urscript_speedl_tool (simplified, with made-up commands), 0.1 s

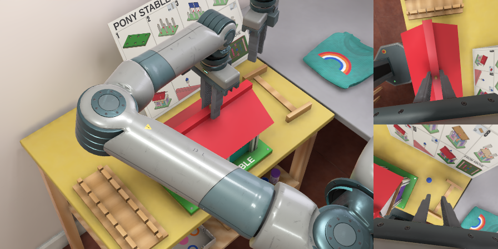R 192 996 1070, 0 100 0, 51 0 86, 30. L 57 966 833, 0 100 0, -66 0 75, 22. Base. Camera 1908, 0 78 63, 100 0 0

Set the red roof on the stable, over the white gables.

right: speedl(in_tool([0.000, 0.000, 0.000, 0.00, 0.00, 0.00]), a=5)
right: rq_move(194)
left: speedl(in_tool([-0.005, -0.005, 0.038, -0.12, -0.02, 0.00]), a=5)
left: rq_move(255)
set_base([0.000, 0.000, 0.00])
